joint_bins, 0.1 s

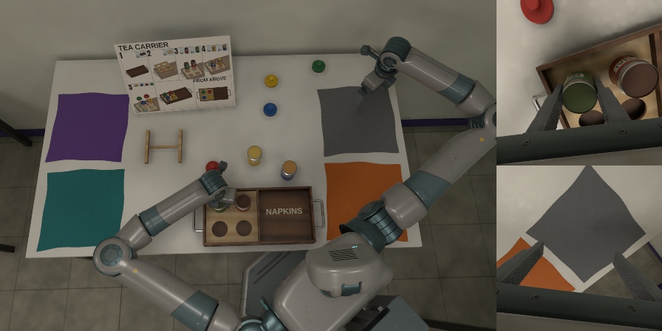R joints 15 105 -4 110 107 -95 19, 403 -578 222, 0 0 -100, 0 -100 0, 128. L joints 93 26 -95 121 91 -85 47, 474 56 66, 0 0 -100, -74 -67 0, 55. Torso joints 635. Base. Camera 170 171 1417, 24 -20 -95, -64 -77 0

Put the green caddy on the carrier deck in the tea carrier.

128 128 128 128 128 128 128 255 128 128 128 128 129 128 128 135 128 128 128 128
